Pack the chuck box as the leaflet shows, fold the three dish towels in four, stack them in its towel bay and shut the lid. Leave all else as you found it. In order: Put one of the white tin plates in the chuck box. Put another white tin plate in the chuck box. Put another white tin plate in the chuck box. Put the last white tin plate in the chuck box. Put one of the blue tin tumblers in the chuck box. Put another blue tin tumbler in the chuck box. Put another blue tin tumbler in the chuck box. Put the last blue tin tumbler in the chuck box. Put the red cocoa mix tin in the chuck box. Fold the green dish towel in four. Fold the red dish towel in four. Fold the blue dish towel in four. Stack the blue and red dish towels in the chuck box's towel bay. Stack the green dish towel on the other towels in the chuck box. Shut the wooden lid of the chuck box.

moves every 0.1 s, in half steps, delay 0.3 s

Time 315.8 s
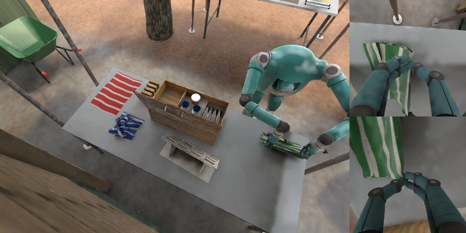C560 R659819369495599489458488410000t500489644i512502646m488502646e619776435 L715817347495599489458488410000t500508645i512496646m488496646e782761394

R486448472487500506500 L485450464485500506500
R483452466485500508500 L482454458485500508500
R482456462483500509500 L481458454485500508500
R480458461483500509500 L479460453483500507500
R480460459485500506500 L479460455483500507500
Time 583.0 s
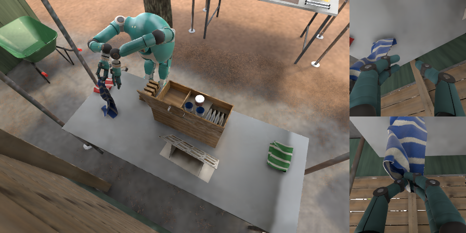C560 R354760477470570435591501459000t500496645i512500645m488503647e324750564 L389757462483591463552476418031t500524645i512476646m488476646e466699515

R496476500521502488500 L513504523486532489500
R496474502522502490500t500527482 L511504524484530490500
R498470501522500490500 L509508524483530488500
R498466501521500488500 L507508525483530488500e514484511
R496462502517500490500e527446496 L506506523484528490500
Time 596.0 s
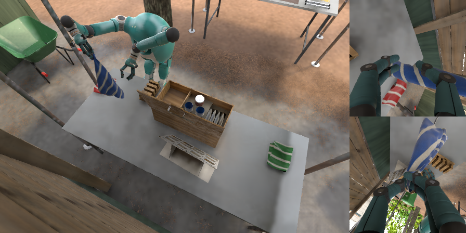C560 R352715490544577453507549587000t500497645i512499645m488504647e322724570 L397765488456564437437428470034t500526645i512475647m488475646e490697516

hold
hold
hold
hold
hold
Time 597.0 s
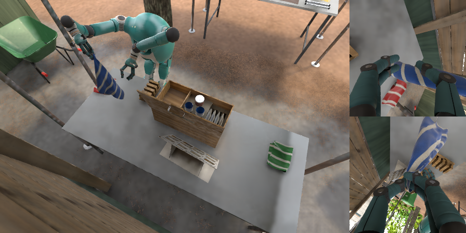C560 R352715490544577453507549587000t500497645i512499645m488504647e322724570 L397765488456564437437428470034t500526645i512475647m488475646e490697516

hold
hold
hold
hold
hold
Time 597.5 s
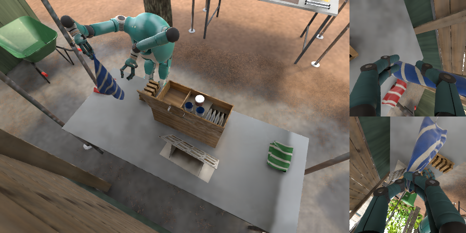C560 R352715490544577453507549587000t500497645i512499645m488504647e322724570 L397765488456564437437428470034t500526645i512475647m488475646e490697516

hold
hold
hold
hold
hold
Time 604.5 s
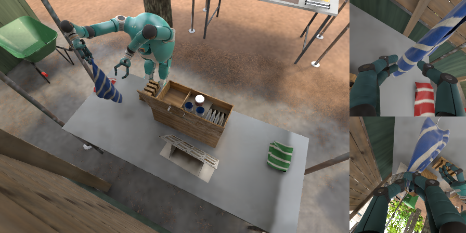C560 R349720484542575450508552585000t500497645i512499645m488504647e323725569 L380775501458545421412460525039t500529645i512472646m488472646e450695524

R495506489496502502500 L460522503469506481500
R492508488 L459522501469506481500
R494508487498500501500 L462520500472506482500
L477514502483504488500
hold
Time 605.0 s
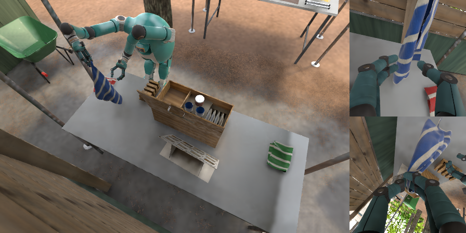C560 R348722480541575447508555583000t500497645i512499645m488504647e323726568 L369781502459529413409486539039t500529645i512472646m488472646e429703533

hold
hold
hold
hold
hold
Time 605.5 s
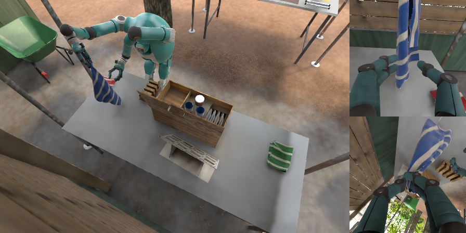C560 R347723479541574447508555583000t500497645i512499645m488504647e324726568 L363783502459521411409500542039t500529645i512472646m488472646e422708538

hold
hold
hold
hold
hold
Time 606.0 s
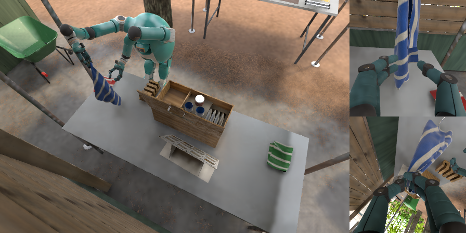C560 R347723479541574447508555583000t500497645i512499645m488504647e324726568 L363783502459521411409500542039t500529645i512472646m488472646e422708538

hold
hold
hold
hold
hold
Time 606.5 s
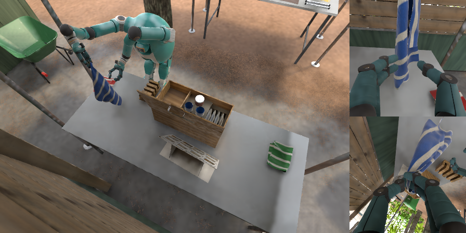C560 R347723479541574447508555583000t500497645i512499645m488504647e324726568 L363783502459521411409500542039t500529645i512472646m488472646e422708538

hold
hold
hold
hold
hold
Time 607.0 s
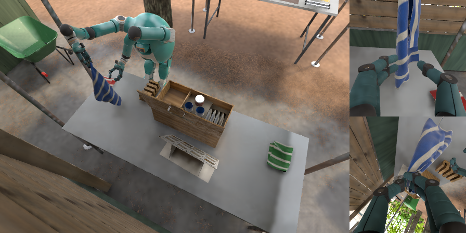C560 R347723479541574447508555583000t500497645i512499645m488504647e324726568 L363783502459521411409500542039t500529645i512472646m488472646e422707538

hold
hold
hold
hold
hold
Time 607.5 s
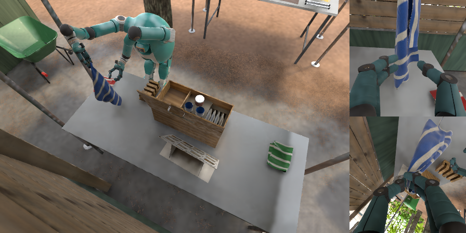C560 R347723479541574447508555583000t500497645i512499645m488504647e324726568 L363783502459521411409500542039t500529645i512472646m488472646e422707538

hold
L487508500498498501500t500501500i500499500m500499500
L473516499498494501500
L467522500499494498500
L467520500499494498500
R500500500 L468520502498492501500
L468518502498492501500
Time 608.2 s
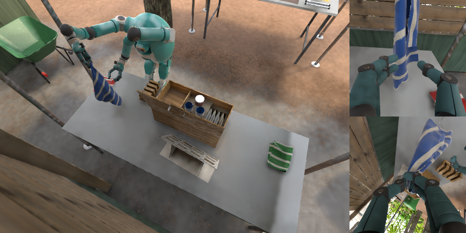C560 R347723479541574447508555583000t500497645i512499645m488504647e324726568 L361785502461520410408500540040t500529645i512471646m488472646e420710538

L470520501500494500500
L469518499498494501500
L469518494498494501500
L470516487498494501500
L475514479500496500500
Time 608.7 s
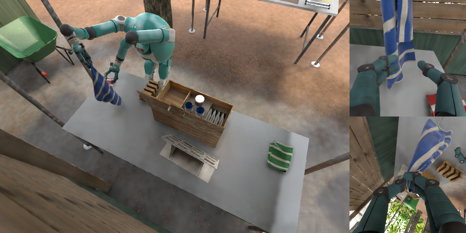C560 R347723479541574447508555583000t500497645i512499645m488504647e324726568 L352790502467520408406500534041t500530645i512471646m488471646e413720541

L479510474500496500500
L483506468
L485506467498498501500
L487506466498498501500
L489504467498498501500
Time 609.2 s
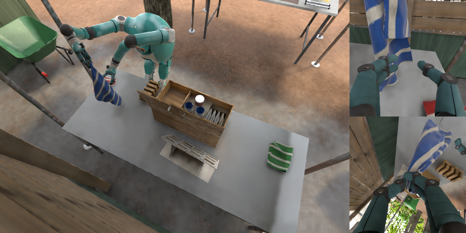C560 R347723479541574447508555583000t500497645i512499645m488504647e324726568 L345794498472519406404500528041t500530645i512471646m488471646e410728542

L500504467
L509502467
L520502471500500500500e508490490
L526500475
L529498478
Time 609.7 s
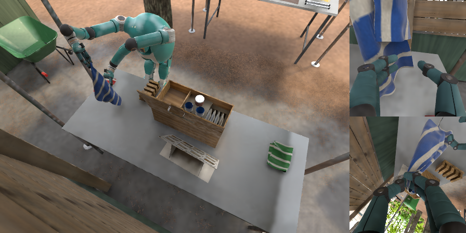C560 R347723479541574447508555583000t500497645i512499645m488504647e324727568 L342795489474517405404500526041t500530645i512471646m488471646e410733540

L528500480
L518498487
hold
hold
hold
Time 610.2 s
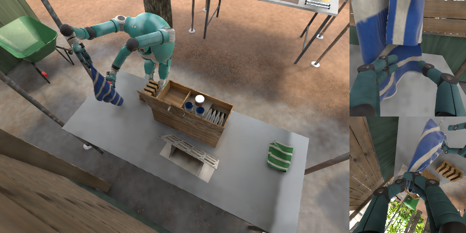C560 R347723479541574447508555583000t500497645i512499645m488504647e324726568 L349795482474517405404500526041t500530645i512471646m488471646e413730536

hold
hold
hold
hold
hold
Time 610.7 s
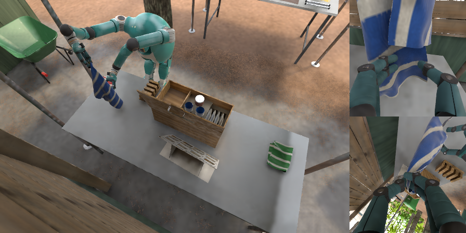C560 R347723479541574447508555583000t500497645i512499645m488504647e324726568 L349795482474517405404500526041t500530645i512471646m488471646e414730536

hold
hold
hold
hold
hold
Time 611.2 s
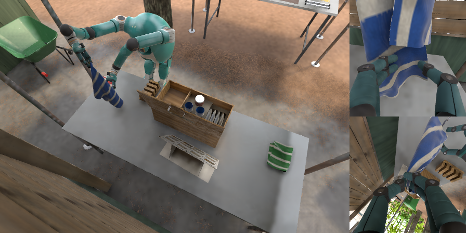C560 R347723479541574447508555583000t500497645i512499645m488504647e324726568 L349795482474517405404500526041t500530645i512471646m488471646e414730536

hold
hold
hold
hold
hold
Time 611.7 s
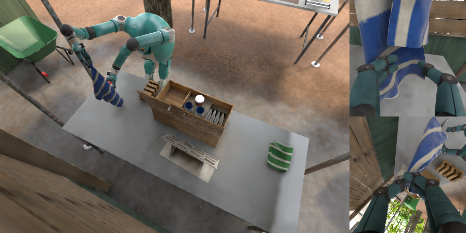C560 R347723479541574447508555583000t500497645i512499645m488504647e324726568 L349795482474517405404500526041t500530645i512471646m488471646e414730536

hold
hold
L503500501503508497500
L505498502507518492500
L508496503509522491500
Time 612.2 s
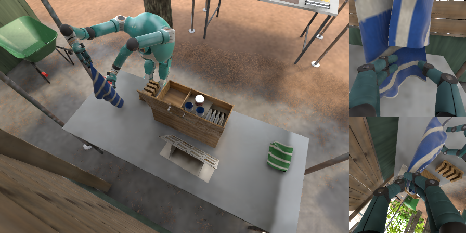C560 R347723479541574447508555583000t500497645i512499645m488504647e324726568 L349795482474517405404500526041t500530645i512471646m488471646e414730536

L507498506508524490500
L506498504508524490500
L506496504508522490500
L506496504507522492500
L506496504507522492500
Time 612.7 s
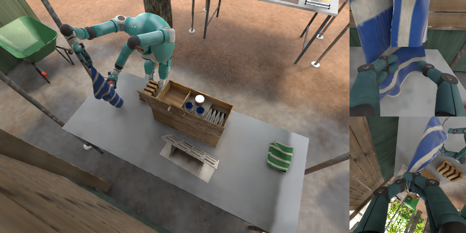C560 R347723479541574447508555583000t500497645i512499645m488504647e324726568 L350795482462524411409505541041t500530645i512471646m488471646e418722532

L507496501508522490500e539472475
L505494502508524488500e546482466
L505494502506524489500e551488461
L505494502507522490500e551490463
L503488501507522490500e552492465
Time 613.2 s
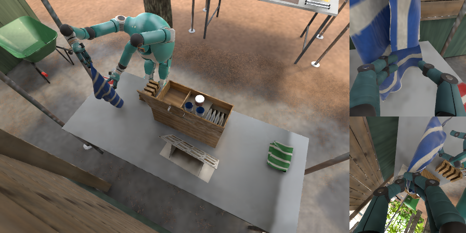C560 R347723479541574447508555583000t500497645i512499645m488504647e324726568 L352794483447535423420509559041t500530645i512471646m488471646e427714527

L503492503506524489500e552498465
L505494502506524489500e552496470
L503490501505522491500e545494477
L502496499504512494500e526500486
L500496500502504499500
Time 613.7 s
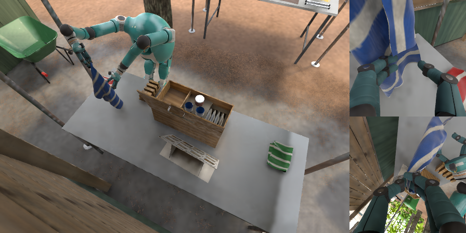C560 R347723479541574447508555583000t500497645i512499645m488504647e324727568 L353793485437545437435513575041t500530645i512471646m488471646e440712518

hold
hold
hold
hold
hold
